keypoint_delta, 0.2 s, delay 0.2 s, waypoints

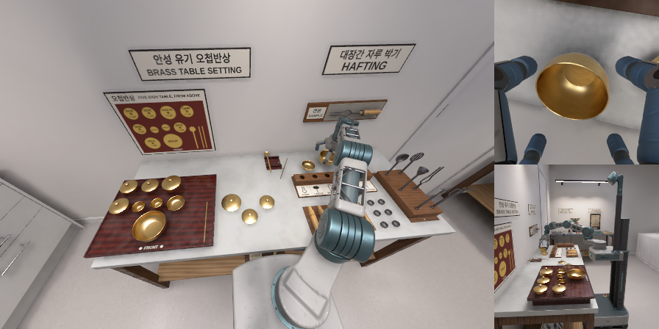R 503 686 752, 14 94 29, -85 -3 52, 124, tips 0 -72 158, 71 0 158, 0 71 157, -71 0 157. Base. Camera 782, 0 72 69, 100 0 0

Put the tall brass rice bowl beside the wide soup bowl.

R509504505505499499498499504t500500500i500500500m500501500r499500500 B500500500
